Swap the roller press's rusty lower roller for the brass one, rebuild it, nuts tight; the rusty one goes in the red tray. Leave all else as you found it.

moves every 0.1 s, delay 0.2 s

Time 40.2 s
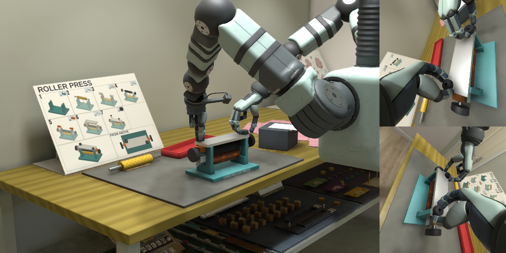C512 R542590646501600500401500488027t512520604i520560605m505560605r492534550e622498655 L507589627501600499492499400028t512480604i520439605m504439605r492466549e514504543

R500500500500553500500r500500501e460498469 L500500500500552500500
R500500500500554500500r500500501 L501500500500553499500
R500501499500555500500t500502500i500499500m500498500r500500501 L501500499500555499500i500502500m500501500r500500501
R500501499500555501500t500506500i500495500m500495500r500500501 L501500499500554500500t500496501i500505500m500505500
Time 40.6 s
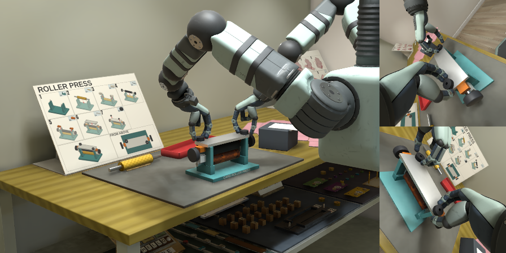C512 R541590646500600500421500562030t512518605i520560605m505561605r492534554e609494642 L506589628500600500423500436029t512481604i520439605m505439605r492466555e511512552

R501501499500551501500m500495500 L501500500500549500500i500505500
R502500499500532500500t500505500i500495500m500495500 L502500500499531500500t500496500i500505500m500505500
R502500499500510500500t500502499i499499500m500498499 L502500499499510500500t500499500i499502500m500501500
R502500500500483500500t501508498i499496499m500496498r500500498 L501499498500483500500t501494498i499504499m500502499r500500499
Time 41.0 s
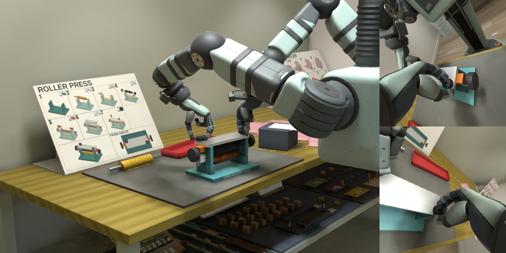C512 R541591645499600500488500599022t513523605i521557605m505558606r492534555e592497625 L506590628500600501400500509024t512479605i520442606m505443605r492466555e513525569

R502500499500461500500t501514495i499494498m500495497 L501499497500460501500t501489497i499507498m500505498r500500497
R502499499500449500500t500510497i499495498m500497498r500500497e534489535 L501499498500448501500t501486496i499508498m500506498
R502499499500445500500t500510497i499493498m500495499 L502499498500445500500t502486496i499508498m499507497
R501499500500445501500r500500498 L502499499500445500500t503487496r500500498e494476459
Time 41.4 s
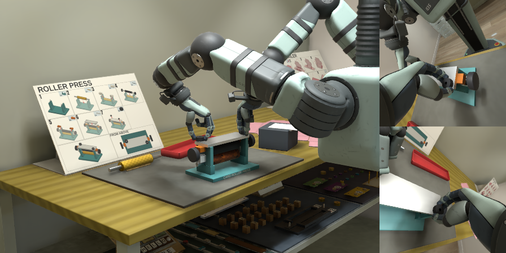C512 R541591645500600500471500596019t513525604i520557605m505555605r492534554e595495627 L506590628500600500400500492019t512475604i520444605m505444605r492466554e512522566

R501499500500447501500r500500498e541503540 L502499499499445500500t504485495i499509497m500508497r500500498
R501499499500447500500r500500498e535505530 L502499499499446501500t504484495m500507498r500500498
R501498499500447500500t501510497r500500498 L502499498500447501500r500500498
R501498499500446500500t501512497i499492498m500494498r500500498 L503500499500447501500
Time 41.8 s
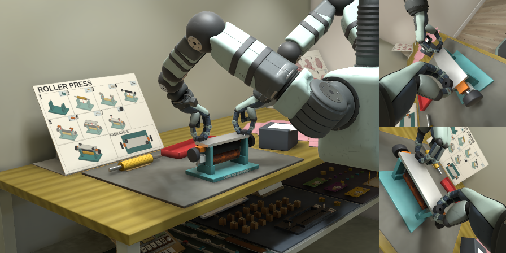C512 R541591646500600500411500546018t513525604i520557605m505555605r492534551e613494645 L506590628500600500437500422017t511475604i520445605m505446604r492466551e510511549

R501498499500444501500r500501498 L503500499500446501500r500500498
R501499499500444501500t501510498i499493499m500495498 L503499499500446501500
R501499499500443500500t501510497r500501499 L502499499500444500500
R501499499501444500500t501512496i499493498m500495498r500501499 L502499499500444500500t505484495r500499499
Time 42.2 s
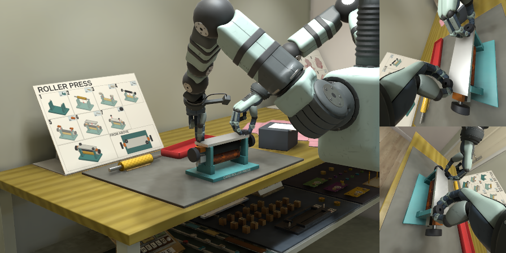C512 R541591646500600500405500469018t512525604i520556605m505555605r492534549e622501658 L506590627500600499511499401017t511475604i521445605m505446605r492466549e516502544

R501499499501445500500t501514496i499492498m500494498 L502499500500444501500
R501499498500445500500t502515495i499491497m500493497r500501499 L502499500500445501500
R502499499500448500500t501512497i499493498m500494498 L502499500500447501500
R502499499500464500500t501510497i499494498m500495498 L502499500500463501500i498509498r499499499
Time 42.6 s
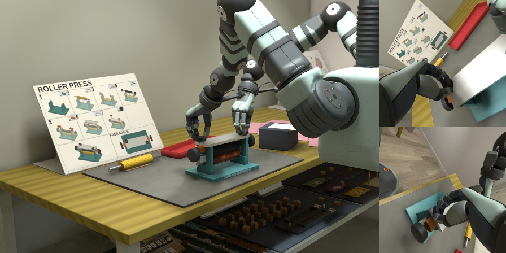C512 R541591646499600500459500409018t512525604i520556605m505555605r492536547e610507659 L507590627501600500580499441017t512475604i521445605m505446605r492465548e530497559

R502499498500485499500 L502499500500484501500
L502499500500496500500
R502499499t502511497
Rt502512497 L501499500t504485496i499508498m500506498
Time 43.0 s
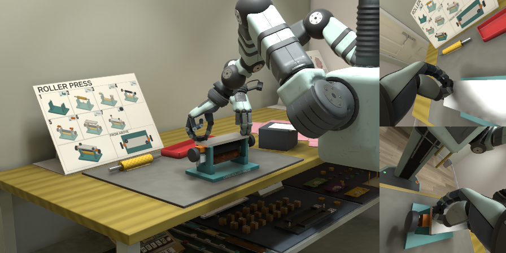C512 R541591646499600500511500401018t512525604i520556605m505555605r492536547e599511654 L507590627500600500599500490017t512475604i520445605m505446605r491464547e540500572

Rt501505499i500497500m500498500 Lt502493498i499504499m500503499
Rt500499500i500501500m500501500 L501499500500501500500t500501500i500499500m500499500
R502499499500516500500 L501499500500515500500e488497489
R502498499500537500500t500499500 L501498499500535500500i500499500m500499500
R502497499500549500500t500499500i500501500m500501500 L501498499500549499500t501500500i500499500m500499500
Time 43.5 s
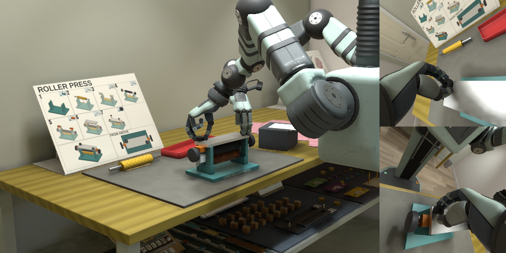C512 R541591646500600500512500401020t512523604i521556605m505555605r492536547e599511654 L507590627500600500599500490019t512476604i520444606m505445605r491464547e540500572

R501496498500554500500t500498500i500502500m500501500 L501498498500554499500t500501500i500498500m500498500
R501497498500555500500t500497500i500503500m500503500e537488507 L501499498500555499500t500504500i500496500m500497500
R500499499500555500500i500502500m500503499 L500500499500556499500m500497499
R500500500500555500500m500502499 L500500500501556500500m500497499
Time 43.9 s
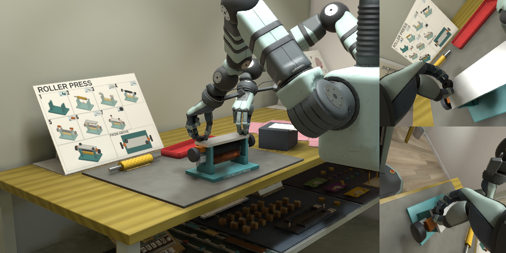C512 R541590646500600500449500414023t511522604i520558605m505558606r492536547e613506659 L507589628500600499573499432023t513478604i520442606m505443605r491464547e528497556

R500499500500555500500t501498500r500499503 L500499499501556500500t500501500m500499500r500500501
R500499499500555501500i500501500r500498505 L500499499501555499500r500501504
R500499499501554501500r500498506e479481468 L500499499501554499500
R500500499500553500500r500499505e470490472 L499500500501554500500t500501500r501501505
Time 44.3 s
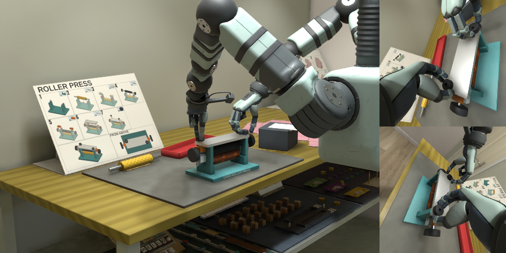C512 R541590646501600499402501480028t512519604i520559605m505561605r492536547e622499656 L507589627500600499500499400029t512481604i520439606m505439605r491464547e515503543

R500499499500553500500m500500501e463496471 L500500500500553500500r501501505
R500500500500554500500r500500502 L501500500500553500500
R500500500500555501500 L502500500500554500500
R500501499500555501500t500503500i499497500m500497500r500500501 L501500499500554500500t500497500i500505500m500503500r500500501
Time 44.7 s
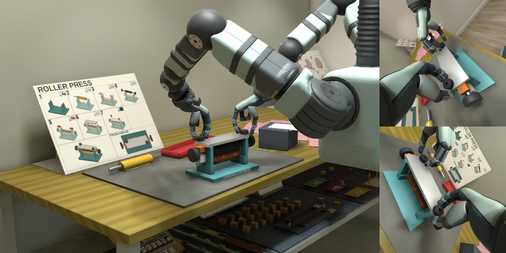C512 R541590645500600500417500555030t512518604i520560605m505561605r492534554e611494644 L506589627500600500428500430030t512482604i520439606m505440605r492466553e510511551

R500501499500553500500t500505500i499495500m500494500 L501500499499552500500t500495500i500506500m500505500
R501501499500541500500 L502500500499540500500i500506500
R502500499500520500500t500504500i500496500m500496500 L502500500499520500500t500496500i500501499m501504500
R502500499500494500500t500502500i500499500m500498499 L501499499500493500500t500499500i499503499m501500500
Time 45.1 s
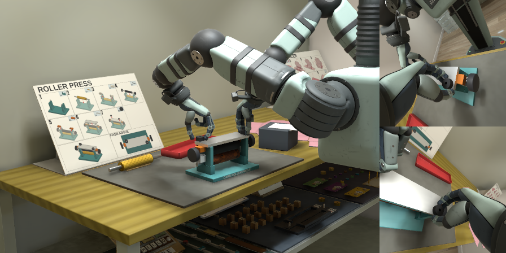C512 R541591645500600500482500598025t512521604i520558605m505558606r492534555e593496626 L506589628500600500400500503025t512480604i520442606m505442605r492466555e513523568

R502500499500468500500t501506498i500498499m500497498r500500498e518491519 L501499498500468500500t501495499i499506499m500502499r500500499
R502499499500452500500t501511497i499495499m500496498 L501499497500452500500t501489497i499509498m499505498r500500497
R501499499500447501500t501510497i499494498r500500497 L502499498500446501500t502485495i499510497m499508497
R501499500500446501500i499492498m500494498 L502499499500445501500e494474459
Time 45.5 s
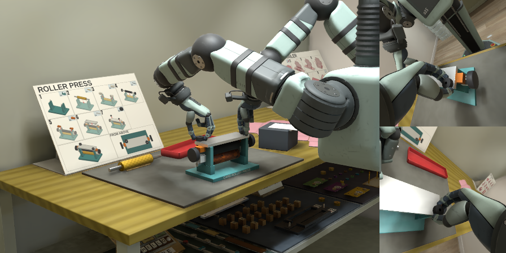C512 R541591646500600500478500598020t513523604i520557605m505555605r492534555e594496626 L506590628500600500400500499020t512477604i520444605m506444605r492466555e513523567

R501499500500446500500r500500498e543504546 L502499499500446500500t504485495i498510497m500507497r500500498
R501499499500447500500r500500498e538504534 L502499499500447500500i498509498m500506498r500500498
R501498498500447500500m500495499r500500498 L502499499500447500500t504484495r500500498
R501498498500446500500t501510497r500500498 L502499499500447501500r500500498
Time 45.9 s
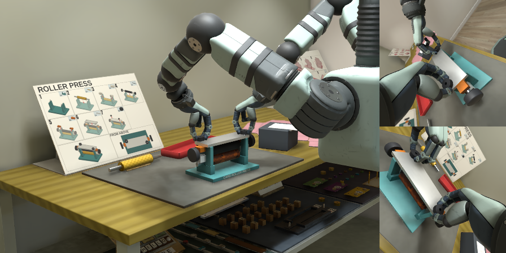C512 R541591646500600500415500553018t513525604i520556605m505555605r492534552e611494644 L506590628500600500431500428018t511476604i520446605m505446604r492466552e510511550

R501498499500445501500t501512497i499492498m500494498r500500498 L502500499499446501500
R501498499500444501500t502514496i499492498m500493497r500501498 L503500499500446501500r500499498
R501499499500443500500t502515496i499491498 L503500499500445501500
R501499499500444500500r500501499 L502499499500445501500
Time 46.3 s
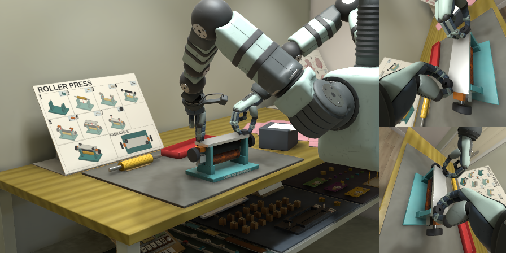C512 R541591646500600500403500477018t512525604i520556605m505555605r492534549e622500657 L506590627500600499504499400018t511476604i520446605m505446605r492466550e514503543

R501499499500445500500r500501499 L502499499500445501500i499510497r499499499
R502499498501445500500t501509498i499494499m500496499 L502499500500444501500t502491498i499506499m500504499r500500499
R502499498501447500500t500501500i500499500m500499500r500499500 L501499500500446500500t500498500i500501500m500501500r500501500e532512549
R502499499500463500500t500499500i500500499m500500499r500499501 L502499500500463500500t499500500i500499500m500499500r501501501
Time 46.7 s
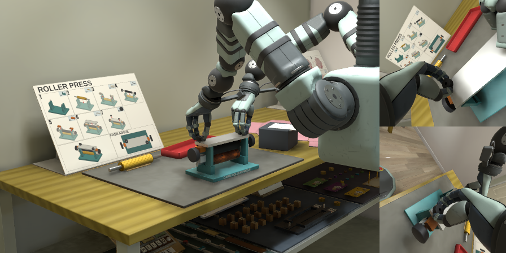C512 R541591646500600500452500412018t513525604i520556605m505554605r492535548e612507660 L507590627500600500575500434018t512476604i520445606m505446605r492465548e528497557

R502498499499503499500i500501500m500501500 L502499500499503500500t500500499r500500501
R502498498500538499500t500499500 L502498499499537500500i500499500m500499500
R503497498500552500500i500501500m500501500 L502498498500551500500t501500500i500498500m500499500
R502497498500555500500t500496499i500503499m500503499 L501498498501555499500t501504500i499496500m500496500
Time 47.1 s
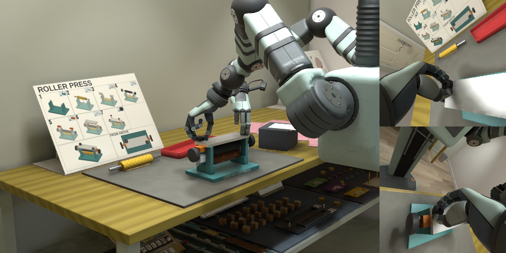C512 R541591646500600500493500400021t512523604i520558605m505556605r492535548e603510657 L507590628500600500596500471021t510478604i520444606m505444605r492466548e536499568

R500498499500555500500i500503500m500503499 L501499499500555499500t500503500i499496499m500496499
R500499499500555500500t500497500i500502500 L499500499500555499500i500498500
R500499499500556500500r500500501e513485490 L499500500501556499500t500501500i500498500m500499500r500501502e467523476
R500499499500555500500r500499504 L499500499501556499500t501501501i500499500r500501505
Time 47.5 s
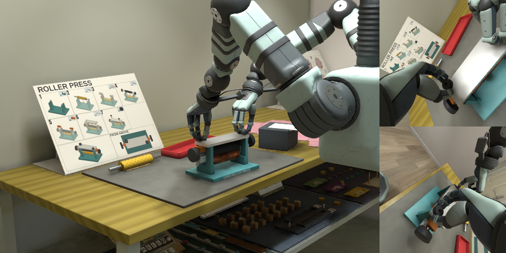C512 R541590646500600500424500435027t512520604i520560605m505559605r492535548e619503659 L507589627500600499548499412027t511480604i520441606m505441605r492465549e522498549

R500500499500555501500r500499505 L499500499501555500500
R500500499500554501500t501499500r500500505e473485469 L500499499501554500500r500500504
R500499499500553500500r500500503e465492468 L500499499500553500500i500501500
R500500500500553500500r500500502 L500499500500553500500r500500502
